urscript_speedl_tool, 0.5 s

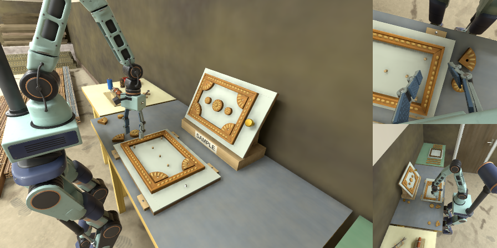R -226 495 782, -5 99 -11, -89 1 45, 72. Base. Camera 558, 2 49 87, 100 -4 0

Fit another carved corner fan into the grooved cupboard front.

speedl(in_tool([-0.013, 0.183, 0.017, -0.03, 0.08, 0.17]), a=5)
rq_move(122)
set_base([0.000, 0.000, 0.000])
